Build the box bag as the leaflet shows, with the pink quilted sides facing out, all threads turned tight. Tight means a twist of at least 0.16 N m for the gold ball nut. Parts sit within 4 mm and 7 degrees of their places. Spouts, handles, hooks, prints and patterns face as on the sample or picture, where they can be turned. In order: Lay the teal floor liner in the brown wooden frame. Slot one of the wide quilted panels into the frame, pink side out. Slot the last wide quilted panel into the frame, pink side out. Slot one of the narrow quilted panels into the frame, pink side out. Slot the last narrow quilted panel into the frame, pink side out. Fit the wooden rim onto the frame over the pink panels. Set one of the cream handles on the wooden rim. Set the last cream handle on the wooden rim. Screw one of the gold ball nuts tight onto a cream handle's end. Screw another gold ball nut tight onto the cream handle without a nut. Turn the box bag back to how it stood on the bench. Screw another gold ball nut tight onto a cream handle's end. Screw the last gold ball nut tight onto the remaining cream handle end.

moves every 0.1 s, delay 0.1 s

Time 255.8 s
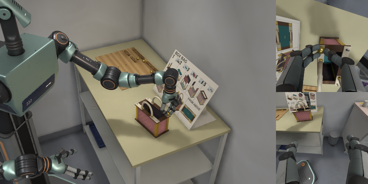C539 R445760454574550546553500415126t500425646i512574647m488574647e325743420 L545779556501600501420501440007t500512644i512487646m488489645e469736574

L499505500t500492497i500507498m500506498
Lt500501500i500499500m500499500
Lt500502500i500498500m500498500
Lt500503500i500497500m500497500
Lt500504500i500496500m500495500
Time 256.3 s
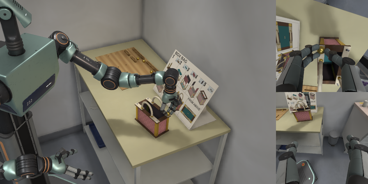C539 R446760454574550546553500415126t500425646i512574647m488574647e325743420 L545779556500600501420500440010t500514644i512485646m488488645e469736574

Lt500508501i500494501m500490502
Lt500509501i500493500m500488502
Lt500505501i500496500m500491502
Lm500497500
Lm500501500
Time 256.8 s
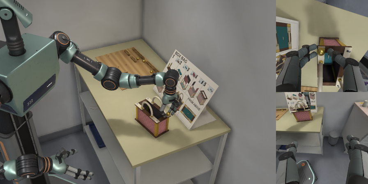C539 R446760454574550546553500415126t500425646i512574647m488574647e325743420 L545780555500600500420500440028t500523645i512478646m488477646e469737574

hold
hold
hold
hold
L499495501
L499491501
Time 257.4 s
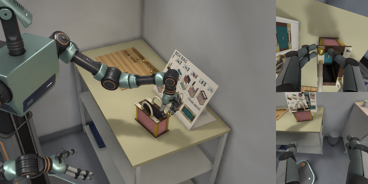C539 R446760454574550546553500415126t500425646i512574647m488574647e324743420 L545780556500600500420500440028t500523645i512478646m488478646e469737574

L499485501
L499482501
L499484501
L499489501
L499494501
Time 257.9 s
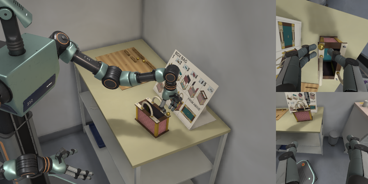C539 R446760454574550546553500415126t500425646i512574647m488574647e324743420 L545773556500600500420500440028t500523645i512478646m488478646e470735574

hold
hold
hold
L500498502499497499500t500501500m500499500
L502497506498493498500
L505493514497486496500
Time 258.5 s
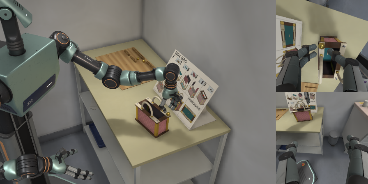C539 R446760454574550546553500415126t500425646i512574647m488574647e324743420 L546772557501600499423500437029t500524645i512478646m488478646e470735576

L509489523496480494500
L513485535496479493500
L512484545497480493500
L504488550498483494500
L494496551498487494500
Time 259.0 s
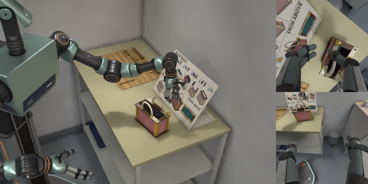C539 R446760454574550546553500415126t500425646i512574647m488574647e324743420 L551765576514599496450503414030t500524645i512478646m488477646e469734592

L484505549499491495500
L475512546501493496500
L469517542501494498500
L467518538501495499500
L466519538502495499500
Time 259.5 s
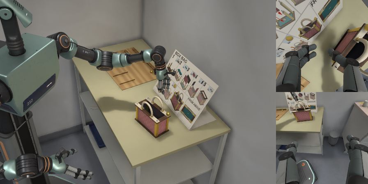C539 R446760454573550546553500415126t500425646i512574647m488574647e324743420 L541771598520598498461506408030t500524645i512478646m488477646e457736615

L467518537502494500500
L471515536502494501500
L476511533501494501500
L483507525501495501500
L489503515501497501500
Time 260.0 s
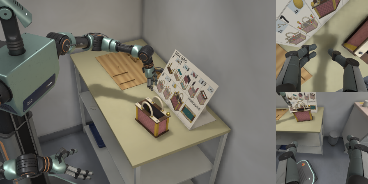C539 R446760454574550546553500415126t500425646i512574647m488574647e325743420 L526780617520598504472510405030t500524645i512478646m488477646e441721641

L495501506
L498499502
hold
hold
hold
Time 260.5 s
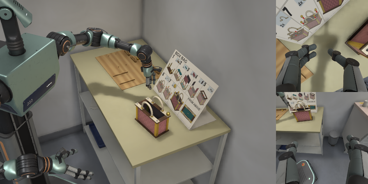C539 R446760454574550546553500415126t500425646i512574647m488574647e325743420 L524780619519598505473510404030t500524645i512478646m488477646e439715645

B499508505
B497522515
B495537525
B493548532
B491556537
L499501504499499500500 B491559539
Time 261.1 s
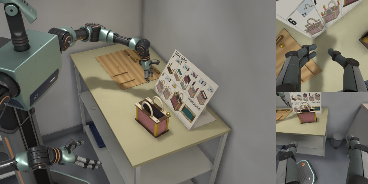C539 R454760472570550551558501419126t500425646i512574647m488574647e335743431 L521780642519598507479511403030t500524645i512478646m488477646e435715663

B492556538
B493548533
B494535525
B497521515
B499508506
